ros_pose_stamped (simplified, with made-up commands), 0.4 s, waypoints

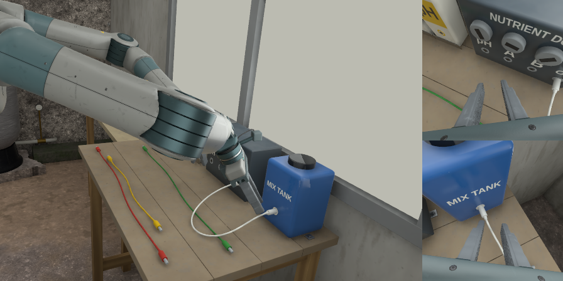R 727 -350 94, 49 -21 -84, -53 -84 -9, 35. L 707 -22 96, 47 21 -86, 52 -85 8, 35. Base. Camera 144 -1017 591, 49 80 -34, 87 -49 9
right_pose: {position: {x: 0.7272, y: -0.3496, z: 0.0939}, orientation: {x: 0.919, y: -0.277, z: 0.279, w: 0.033}}
right_gripper: {position: 0.0348}
left_pose: {position: {x: 0.7068, y: -0.0217, z: 0.0956}, orientation: {x: -0.926, y: -0.271, z: -0.261, w: 0.034}}
left_gripper: {position: 0.0353}
base: {forward: 0.0000, left: 0.0000, turn_left: 0.000}

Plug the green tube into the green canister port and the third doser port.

right_pose: {position: {x: 0.6863, y: -0.3470, z: 0.0885}, orientation: {x: 0.863, y: -0.426, z: 0.255, w: 0.090}}
right_gripper: {position: 0.0363}
left_pose: {position: {x: 0.6823, y: 0.0803, z: 0.0873}, orientation: {x: -0.869, y: -0.420, z: -0.244, w: 0.092}}
base: {forward: -0.0001, left: 0.0000, turn_left: 0.000}
